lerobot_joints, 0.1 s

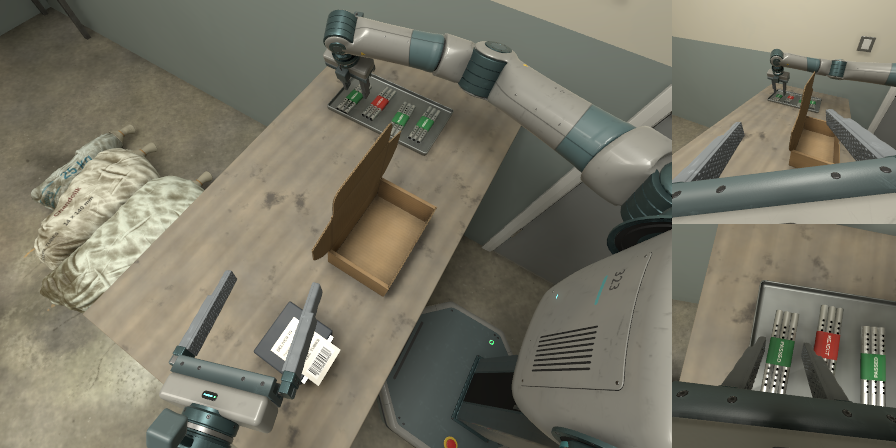R joints 76 35 -68 62 -129 105 109, 756 -461 904, 0 -41 -91, -100 -1 0, 56. L joints 34 52 -5 123 -69 65 -9, 529 196 1151, 29 -92 -25, -91 -35 24, 128. Torso joints 674. Base. Camera 394 245 1607, 22 -37 -90, -84 -54 2
{"right_j1.pos": 76.4, "right_j2.pos": 35.2, "right_j3.pos": -68.5, "right_j4.pos": 61.9, "right_j5.pos": -129.2, "right_j6.pos": 105.0, "right_j7.pos": 109.1, "right_grip.pos": 44, "left_j1.pos": 34.4, "left_j2.pos": 52.0, "left_j3.pos": -5.2, "left_j4.pos": 123.3, "left_j5.pos": -69.2, "left_j6.pos": 65.1, "left_j7.pos": -9.5, "left_grip.pos": 100, "t1.pos": 674.4, "forward.pos": 0.0, "left.pos": 0.0, "turn_left.pos": 0.0}

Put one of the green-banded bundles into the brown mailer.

{"right_j1.pos": 77.0, "right_j2.pos": 34.3, "right_j3.pos": -68.4, "right_j4.pos": 61.2, "right_j5.pos": -129.1, "right_j6.pos": 105.9, "right_j7.pos": 110.1, "right_grip.pos": 44, "left_j1.pos": 34.3, "left_j2.pos": 51.9, "left_j3.pos": -5.2, "left_j4.pos": 123.3, "left_j5.pos": -69.2, "left_j6.pos": 65.1, "left_j7.pos": -9.5, "left_grip.pos": 100, "t1.pos": 674.5, "forward.pos": 0.0, "left.pos": 0.0, "turn_left.pos": 0.0}
